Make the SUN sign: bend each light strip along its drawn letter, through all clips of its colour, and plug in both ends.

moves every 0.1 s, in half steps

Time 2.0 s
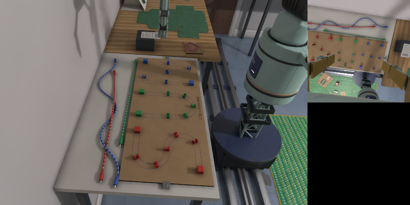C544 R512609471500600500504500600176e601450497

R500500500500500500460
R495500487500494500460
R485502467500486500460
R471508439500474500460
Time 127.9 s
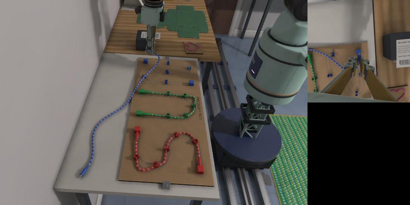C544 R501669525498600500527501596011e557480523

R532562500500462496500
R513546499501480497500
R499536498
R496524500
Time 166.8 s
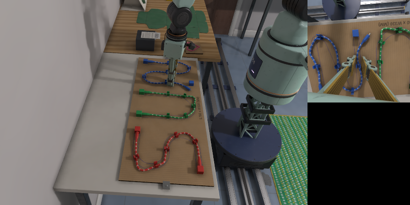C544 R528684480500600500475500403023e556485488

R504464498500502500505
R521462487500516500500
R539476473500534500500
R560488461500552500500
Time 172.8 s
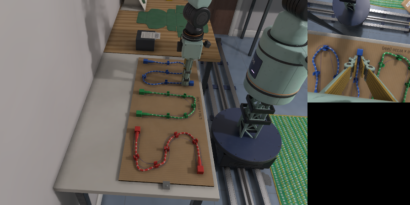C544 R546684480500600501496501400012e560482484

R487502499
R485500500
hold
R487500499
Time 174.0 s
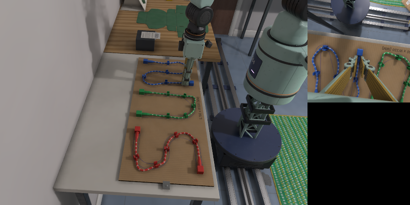C544 R546683480497600499496499400012e561481485

hold
hold
R513502499
R504502498
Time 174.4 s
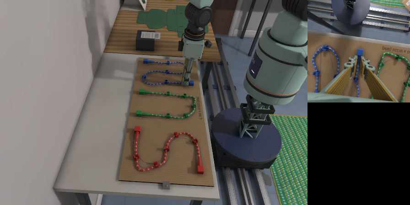C544 R546683480498600499496499400012e561481485

hold
R504502498
hold
hold
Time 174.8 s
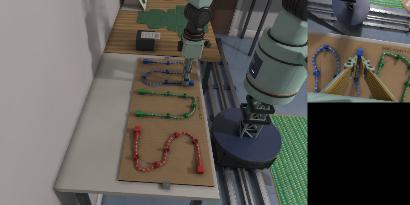C544 R546683480499600500496500400012e560482484

R502502499499500498510
R499502498500500500508
hold
R497502499
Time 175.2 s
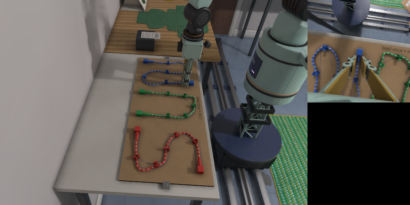C544 R546684480500600500496500400020e560482484

hold
hold
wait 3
R500500500500500500480
hold
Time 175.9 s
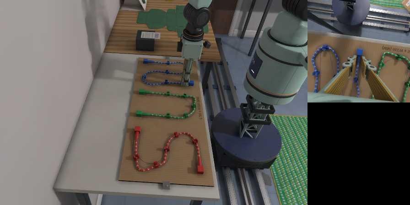C544 R546684480500600500496500400020e560482484

hold
hold
hold
R500500500
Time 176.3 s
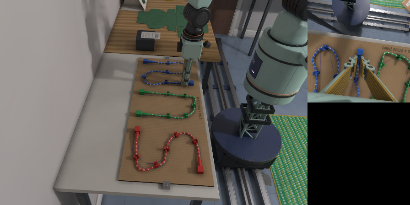C544 R546684480500600500496500400011e560482484

R502500499
R506500500
R511500500
R514500498
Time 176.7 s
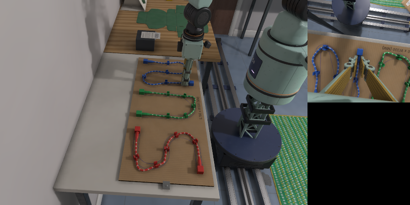C544 R546684480499600500496500400011e560482485

R519502499
R523502499
hold
hold
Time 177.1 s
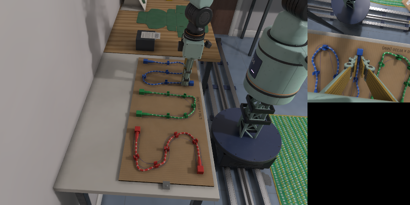C544 R546684480497600499496499400011e560482485

R523502499
hold
R519502499
R508502499
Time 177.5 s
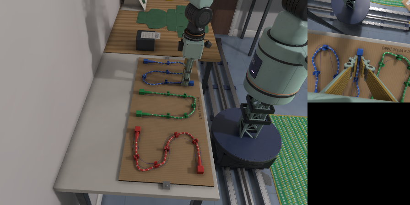C544 R546684480498600499496499400011e560482485

R504502498
R504502498
hold
R504500498
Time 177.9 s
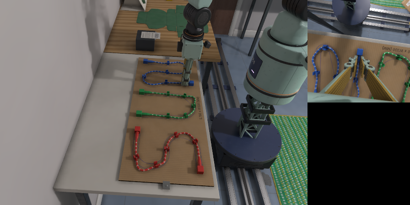C544 R546684480499600500496500400011e560482484

hold
R502500499
R497500499
hold
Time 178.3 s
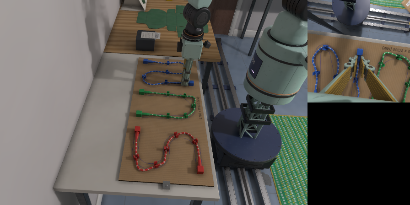C544 R546684480500600500496500400011e560482484

hold
R502500499
R508500499
R514500498
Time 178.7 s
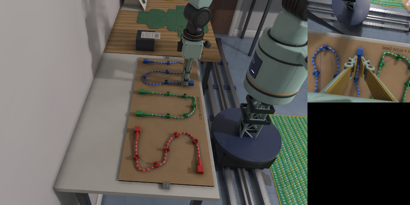C544 R546684480499600500496500400011e560482484

R519502499
R523502499
R528502499
hold
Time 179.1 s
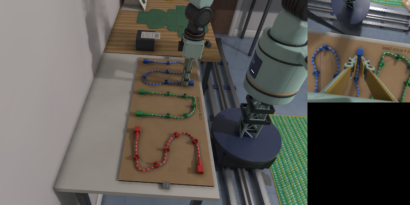C544 R546684480498600499496499400011e560482485

hold
R530502501
R535502501
R540502503
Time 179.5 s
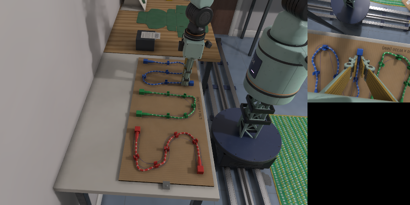C544 R546684480497600499496499400011e560482485

R543502504
R545502503
R543502504503500490500
R541502505
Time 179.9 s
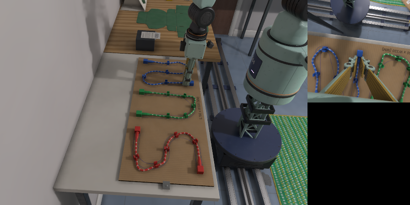C544 R547684480496600499496498400012e561481484

hold
hold
R529502503
R520502501
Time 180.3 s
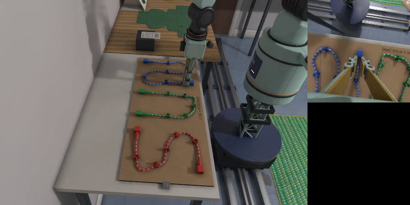C544 R547684480497600499496499400011e561481485

R511502500503500492500
R502502499504500494512
R502500499
hold
